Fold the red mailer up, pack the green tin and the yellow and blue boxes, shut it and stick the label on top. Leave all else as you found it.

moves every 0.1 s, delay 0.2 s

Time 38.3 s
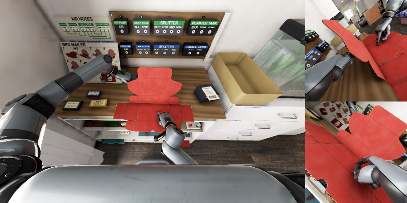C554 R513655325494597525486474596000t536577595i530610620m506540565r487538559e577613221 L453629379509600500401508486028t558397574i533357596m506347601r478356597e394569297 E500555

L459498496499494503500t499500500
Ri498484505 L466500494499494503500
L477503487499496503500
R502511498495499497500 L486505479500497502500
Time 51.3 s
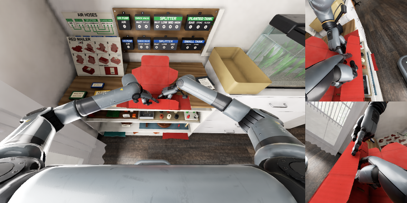C554 R524651366500600500402500519000t535577595i530612620m506540565r487538559e594585292 L485641350479597491411477461000t534418588i533360600m506459564r487463559e401583295 E500555

Ri497471506 L500503505
hold
Ri497470506
Rt501500499 L499499500499498501500
Ri497470506 L499494494500501501500
Ri497470506 L499493489500503501500i501496494
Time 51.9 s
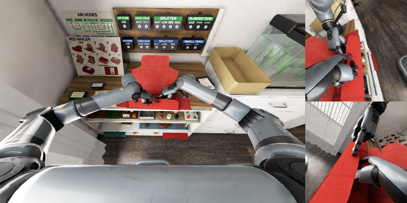C554 R524651366500600500402500519000t535577594i530611620m506540565r487538559e594585291 L484640349479597491411477462000t534418588i533358598m506459564r487463559e401583294 E500555

R508518497 L498495486499503501500
L498498485499504500500i501496494
Rt499500501i497470505 L499502485500505500500i501496494
L499506486500505500500
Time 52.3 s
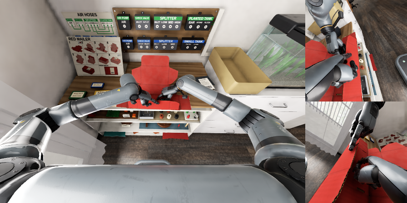C554 R524651366499600500402499520000t536577594i530611620m506540565r487538559e595585291 L483637344478597492409477466000t534418588i533357596m506459564r487463559e397582292 E500555

Ri497469505 L499508487499504500500i501496494
L493508490499504500500m500501501
L484507496499504500500i500498497
L471504501499504499500i500499499
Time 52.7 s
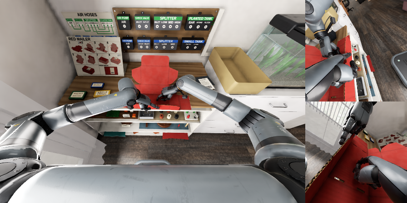C554 R523651366499600500402499520000t535577595i530610621m506540565r487538559e595585291 L482639337478597494406478473000t534418588i534355594m506459564r487463559e394582288 E500555

L457503505500505499500r500499500
L451505507500505500500i500500499m500499500
L453508507499504500500i500501501m500498499
L454513509499504500500i500502503m500498499
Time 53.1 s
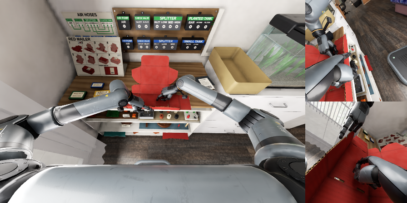C554 R523651366499600500402499520000t535577595i530610621m506540565r487538559e595585291 L467640337479598496404479480000t534418588i534354593m506460565r487462559e384575281 E500555

L454518510499505500500r500501500
L452521510499505500500i500502502r500502499
L453522509499505500500i500501500m500502500
L471514507i500500499r500500499
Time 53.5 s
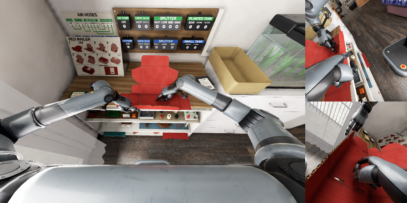C554 R523651366499600500402499520000t535577595i530610621m506540565r487538559e594585291 L447646340479598498403479488000t534418588i533356596m506458564r487462560e379570275 E500555

Ri497470505 L490505504i500500499m500501500r500499500
hold
Li500500501
hold
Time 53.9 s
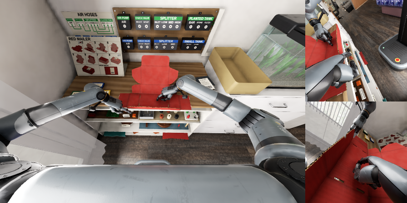C554 R523651366499600500402499520000t535577595i529610621m506540565r487538559e595585291 L436650342480598498403479491000t534418588i533357596m506460564r487463559e378569274 E500555

hold
L502501502
L503502502
L503502502
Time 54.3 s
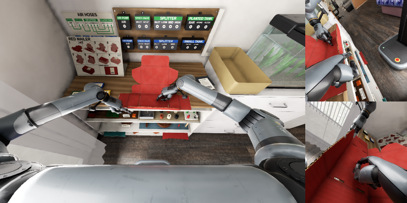C554 R523651366499600500402499520000t535577595i529610621m506540565r487538559e595585291 L437650342479598498403479491000t534418588i533357597m506460564r487462559e379569274 E500555

hold
hold
R507518498 L497499510
R505518498 L493496519500501500500
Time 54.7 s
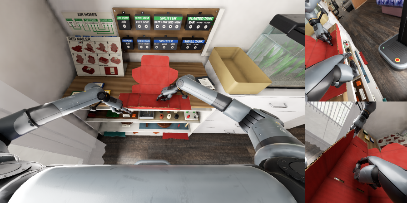C554 R523651366499600500402499520000t535577595i529610621m506540565r487538559e595585291 L437651342479598498403479491000t534418588i533357597m506460564r487462559e379570274 E500555

R505519498i497471505 L495494523500500500500
L499493524
Ri497474505 L504492524499499500500
L509492523500498500500i500498497
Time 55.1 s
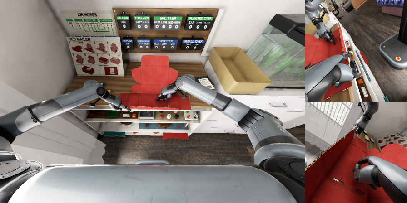C554 R522650366499600500402499519000t535577595i529607622m506540565r487538559e594585292 L435648349479598498403479491000t534418588i533357597m506460564r487462559e381570279 E500555

Ri498475504 L514494520500498500500i501496494
Ri498474504 L518495518
Ri498475504 L522496517500503500500
L525497516500508500500i500499498
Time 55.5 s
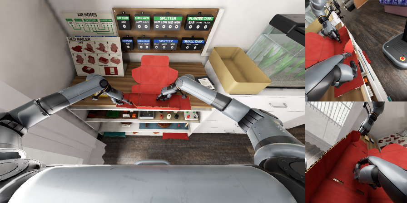C554 R522650366499600500402499519000t535577595i529607622m506540565r487538559e594585292 L439645357479598498403479489000t534418588i533356595m506460564r487462559e386572285 E500555

Ri498476504 L527499513500510500500i500501502
L527502509500510500500i500503504e516502518
Ri498477504 L525504504500510500500i499504506
L523506500500510500500i499505506
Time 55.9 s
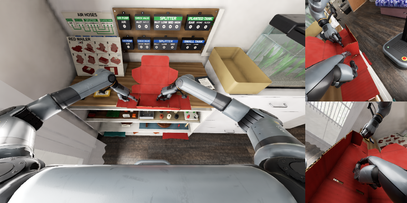C554 R522650366499600500402499519000t535577595i529607622m506540565r487538559e594585292 L450643362479598501402479501000t534418588i533356595m506460564r487462559e393574293 E500555

Ri498478504 L520508493499507500500i500503503
Ri498478503 L515508488499504500500i500499498
Ri498479503 L508506491i501496494
Ri498479503 L503504499i501495493
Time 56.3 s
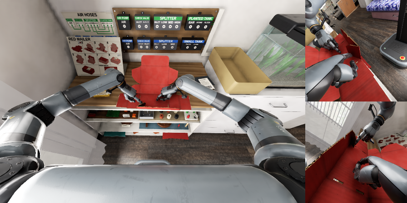C554 R522650366499600500402499519000t535577595i529607622m506540565r487538559e594585292 L459645360480598503403479513000t534418588i533362601m506460564r487462559e396576295 E500555

Ri498480504 Li501493491
Ri498480504 Li501494493
Li500498499
Ri498480504 L500501502i500503505
